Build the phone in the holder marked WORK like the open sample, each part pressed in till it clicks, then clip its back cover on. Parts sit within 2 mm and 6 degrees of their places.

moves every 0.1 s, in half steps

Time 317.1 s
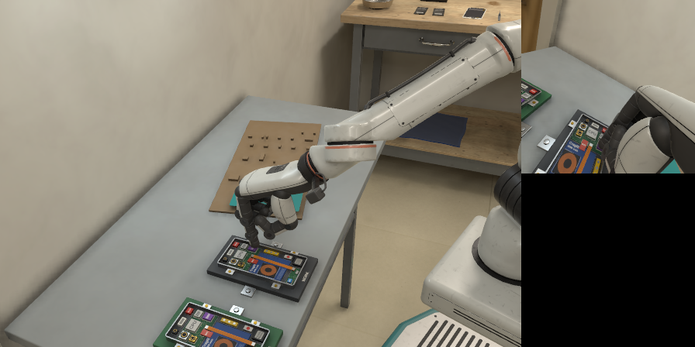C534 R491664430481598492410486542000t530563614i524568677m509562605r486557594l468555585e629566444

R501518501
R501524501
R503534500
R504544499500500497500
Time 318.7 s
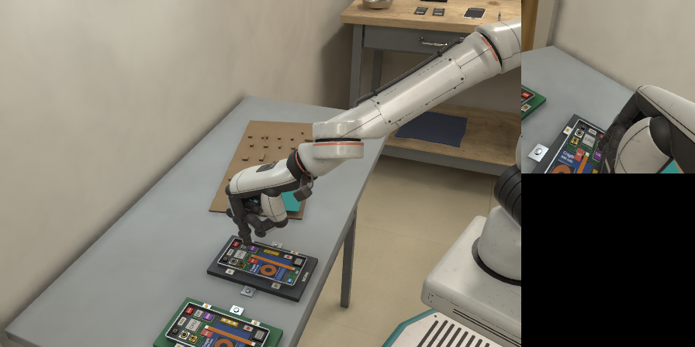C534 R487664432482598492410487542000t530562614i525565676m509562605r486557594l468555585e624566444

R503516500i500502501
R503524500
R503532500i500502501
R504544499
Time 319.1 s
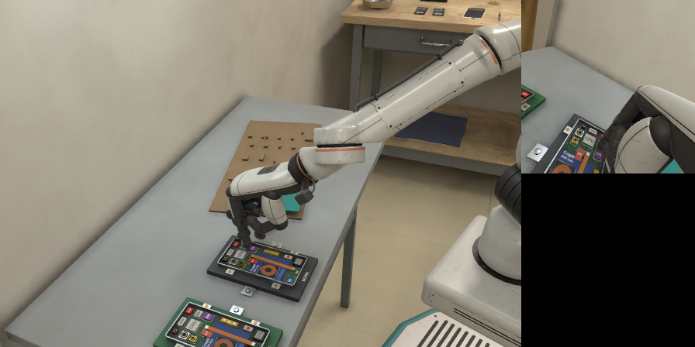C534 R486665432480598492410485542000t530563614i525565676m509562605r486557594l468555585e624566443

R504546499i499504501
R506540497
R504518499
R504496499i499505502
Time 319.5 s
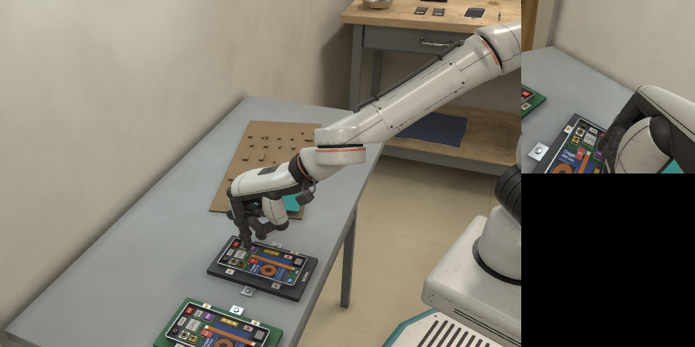C534 R487665432480598492410485542000t530562614i525565676m509562605r486557594l468555585e624567443

R503488500i499506502
R501486499
R499488490i500502501
R496494479i500501500
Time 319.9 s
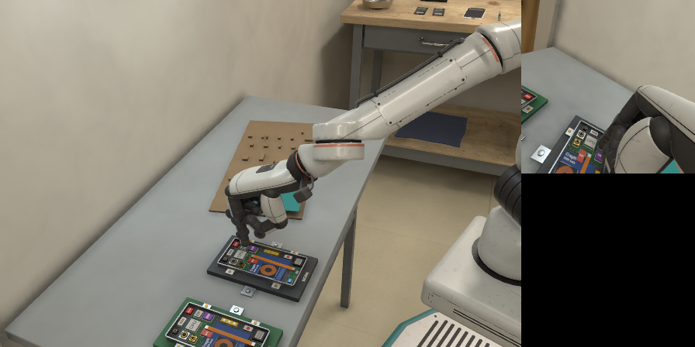C534 R486663430482598492410486542000t530563614i524569677m509562605r486557594l468555585e624567443

R493496473i500499500
R494498475
R499498484
R500498494500500503500
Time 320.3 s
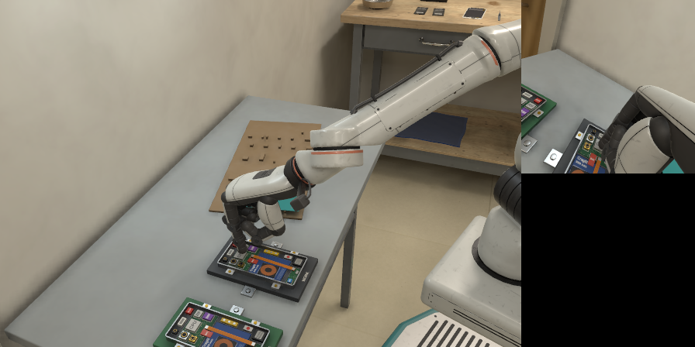C534 R485663426481598492410486542000t530563614i524568677m509562605r486557594l468555585e622567442

hold
hold
R503504503
R503510503500498500500
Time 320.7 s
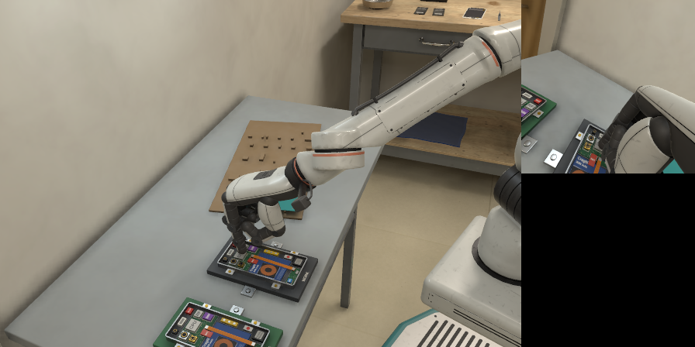C534 R485664426481598492410486542000t530563614i524568677m509562605r486557594l468555585e622567442

R503518503
R501524501
R503534500i500499500
R503544500500500497500
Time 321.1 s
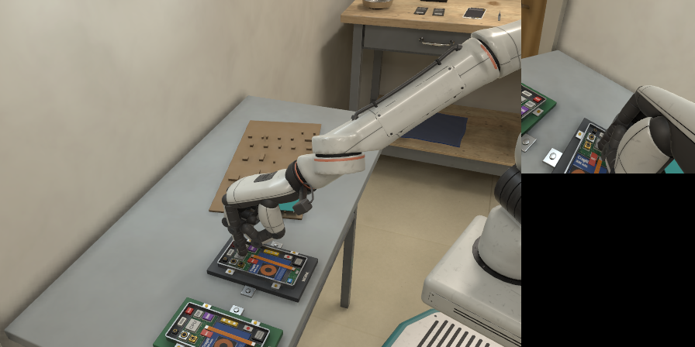C534 R484665426479597492410484541000t530563614i525565676m509562605r486557594l468555585e621567442

R504544499i500503501
R506540500
R506518500
R504496499
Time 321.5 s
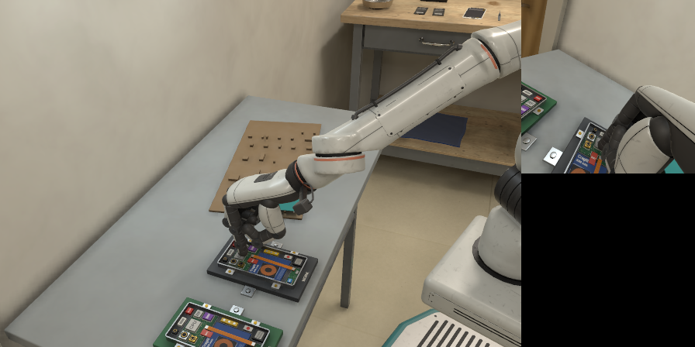C534 R485665426480598493410485541000t530562614i525566676m509562605r486557594l468555585e622567442

R503488500i499504501
R501486499500500500500
R499490496506502508500i499502501
R496496490510502516500
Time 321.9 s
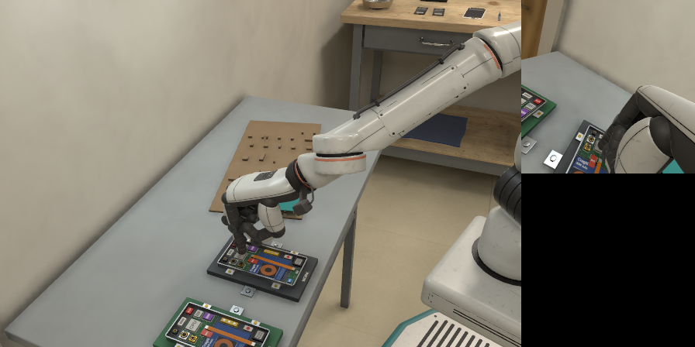C534 R484664426479598494411483541000t530562614i525566676m509562605r486557594l468555585e622567442

R496500484513502521500
R496500484513504524500
R496502482513502524500
R493500482514502523500
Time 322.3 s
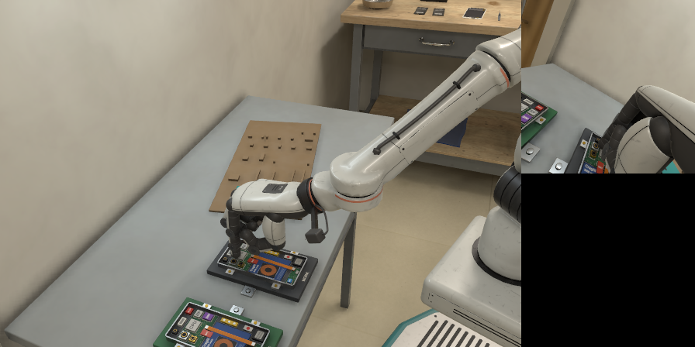C534 R482663422461592505416463540000t530563614i524568677m509562605r486557594l468555585e622567441

R494500486510502518500
R499502493504500510500
hold
R501498501
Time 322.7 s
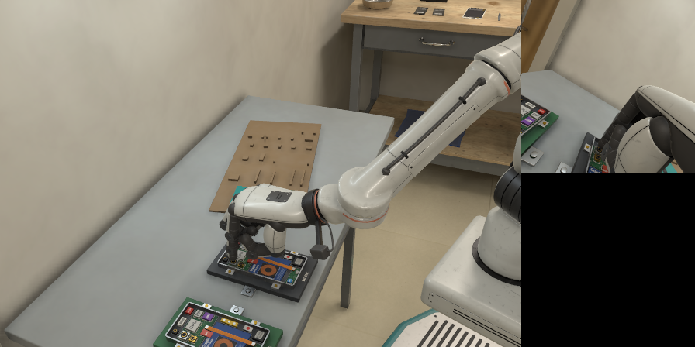C534 R481664421456589509419456539000t530563614i524568677m509562605r486557594l468555585e620567439

hold
R501500501
R503504500
R504512501
R501522501
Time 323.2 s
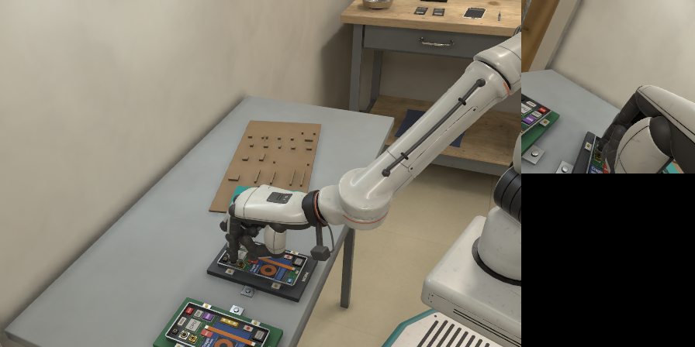C534 R481665421456589509419456539000t530563614i524568677m509562605r486557594l468555585e620567439

R501530501
R504538501i500499500
R503546503i500498500
R500546503i500499500
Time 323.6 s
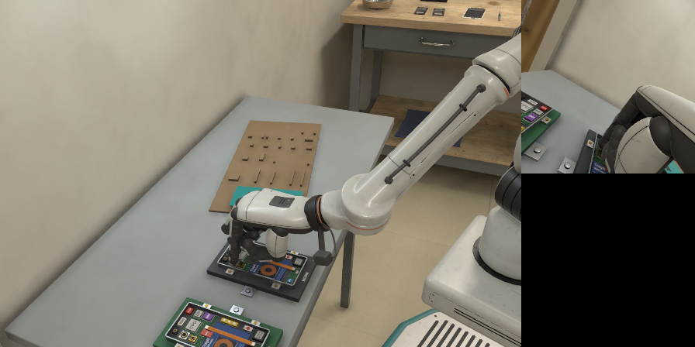C534 R481666420453588508420454540000t530563614i524569677m509562605r486557594l468555585e618567439

R500532503
R500506503i501497499
R499488504
R499482504
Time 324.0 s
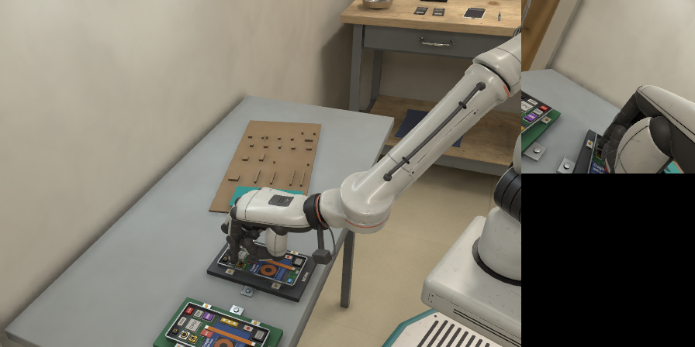C534 R481665421455589509419456539000t530563614i525568677m509562605r486557594l468555585e620568439

R503484503499500496500
R508492500494496492500i499501500
R513496499492492486500
R516496499490490482500
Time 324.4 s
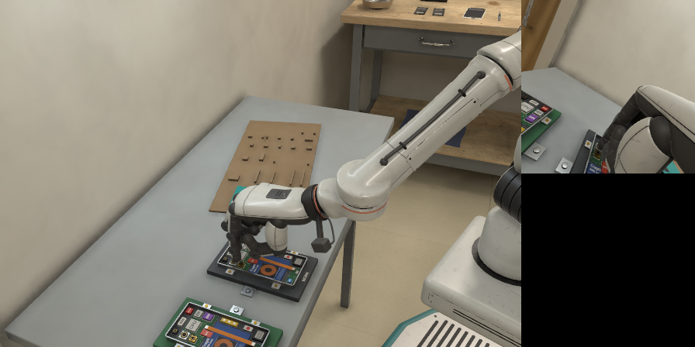C534 R483664420461592505416462538000t530563614i525567676m509562605r486557594l468555585e622567441

R516494496489490477500i500499500
R514494497489490477500i500498500
R513496496489488480500i500499500
R513498499490490482500i500501500
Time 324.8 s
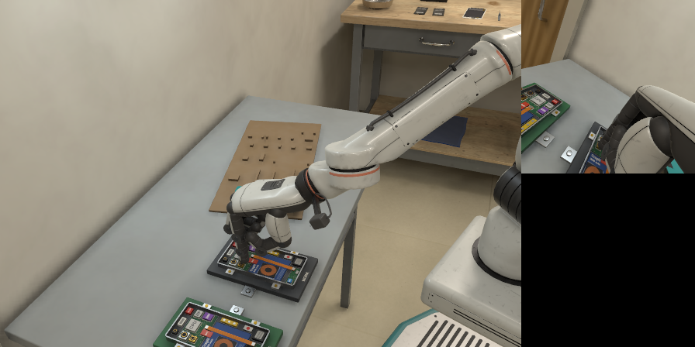C534 R487663419476597494408479534000t530563614i525566676m509562605r486557594l468555585e625566442

R511498497493492487500
R508504497496496493500
R506508500
R501506501
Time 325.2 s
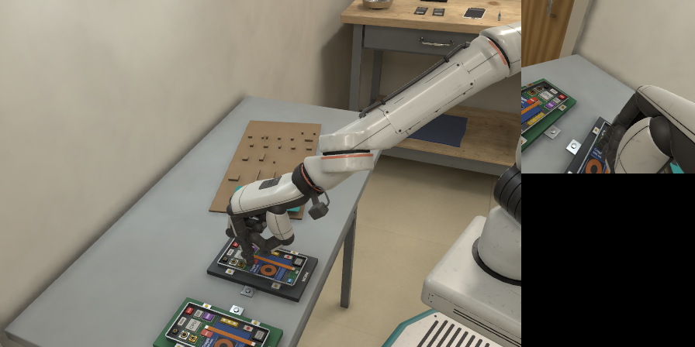C534 R488664418482598490406486531000t530562614i525565676m509562605r486557594l468555585e625566443

Ri499502501
R497500503
R496500504
R496500504i500501500
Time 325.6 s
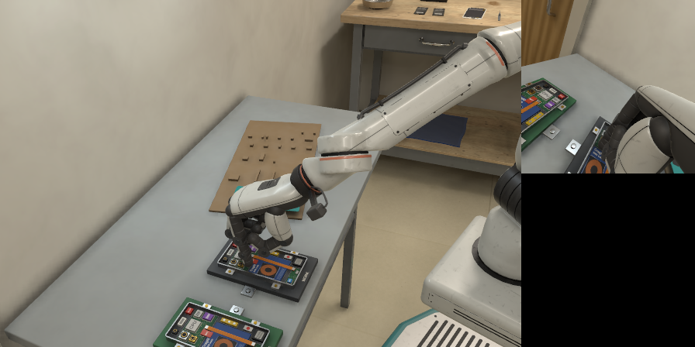C534 R488665418482598490406486531000t530563614i525567677m509562605r486557594l468555585e624567442

R497498503
hold
Ri500499500
R506498500
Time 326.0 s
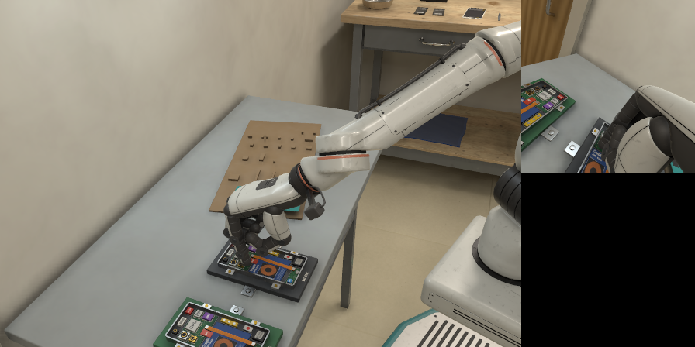C534 R487665419482598490406486531000t530563614i525568677m509562605r486557594l468555585e623567442

R508498497i500500501
R507492499
R503488500501502501500
R500490503504504507500
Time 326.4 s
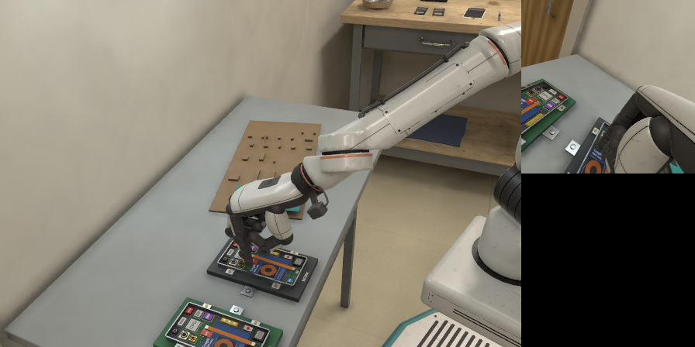C534 R488664418482598491406486531000t530563614i525568677m509562605r486557594l468555585e625566443

R499498501506506511500
R500502500508508517500
R500502500510510521500
R499500499511510523500
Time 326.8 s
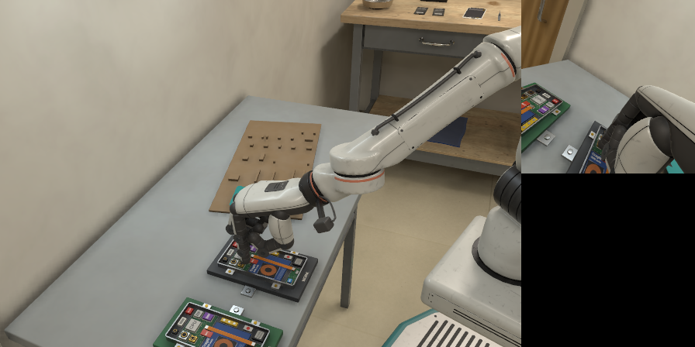C534 R487664419470595498411473536000t530563614i525568677m509562605r486557594l468555585e625566442

R497500500511512523500
R497502500511510520500
R497500500508508517500
hold
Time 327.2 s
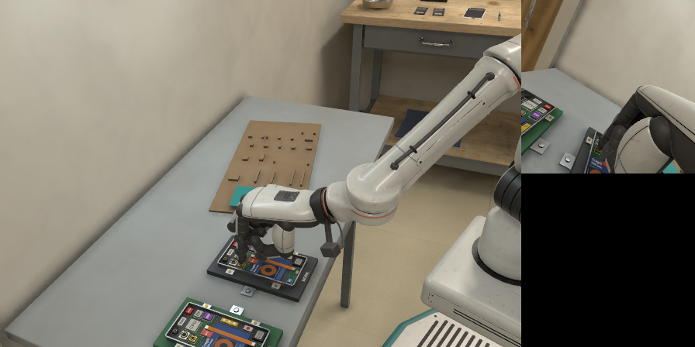C534 R485663419458591507418459539000t530563614i525568677m509562605r486557594l468555585e623567440

R500500500503502503500
hold
R501498501500500500500
R501498501
